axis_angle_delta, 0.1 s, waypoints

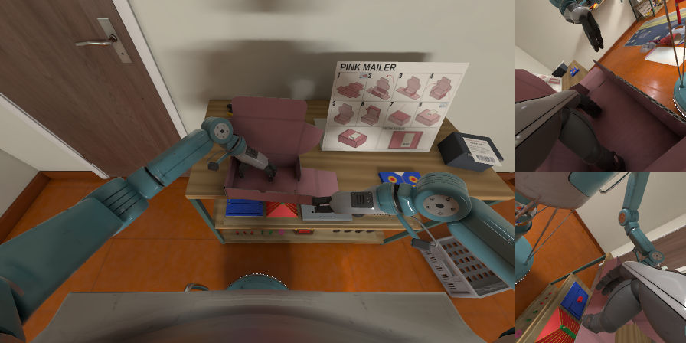R 343 -199 839, 27 6 -96, 10 99 9, 50, tips 15 15 124, 21 79 126, 4 80 125. L 490 3 776, 1 -2 -100, 10 99 -1, 84, tips 15 4 124, 21 -96 125, 5 -94 125. Base. Head 0 56. Camera 158 1 1299, 56 0 -83, 0 -100 0

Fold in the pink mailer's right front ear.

right position: 0.9 -0.9 -3.8; rotation: -0.74 -0.63 0.22 3.1; gripper: 5.0; index: 0.0 -0.1 0.0; middle: 0.0 0.0 0.0
left position: -0.1 0.2 -1.1; rotation: 0.81 0.58 0.06 0.9; gripper: 8.4; thumb: 0.0 -0.3 0.0; index: 0.0 0.0 0.0; middle: -0.2 -0.6 0.1
base: 0.0 0.0 0.0
head: 0.1 -0.1
